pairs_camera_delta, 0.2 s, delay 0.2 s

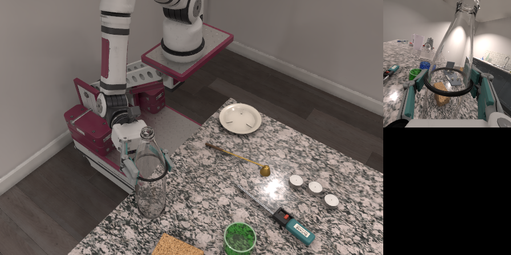R -91 97 806, 50 64 -58, -83 17 -53, 80. Camera 1752, 0 -68 -74

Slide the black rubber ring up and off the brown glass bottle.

position x=-5 y=+3 z=-1 rotation rx=+1.8 ry=+2.9 rz=-2.7 grip=-9
